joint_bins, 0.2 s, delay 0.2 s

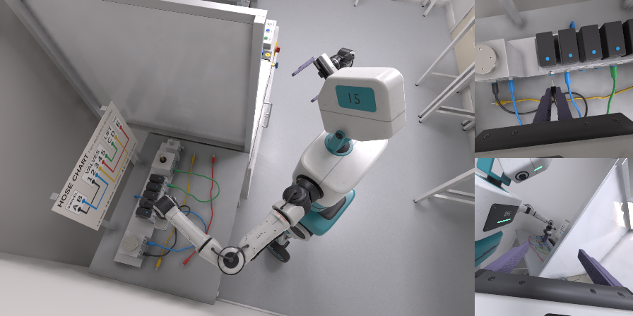R joints 29 31 25 123 -58 92 -44, 341 -171 353, 11 99 -7, 92 -8 39, 128. L joints 64 88 -63 86 -97 79 29, 426 611 62, 19 11 -98, 52 -85 1, 12. Torso joints 391. Base. Camera 8 609 1243, 30 -33 -89, -72 -69 1

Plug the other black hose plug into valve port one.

128 128 128 128 128 128 128 255 128 128 128 128 128 128 128 1 128 128 128 128
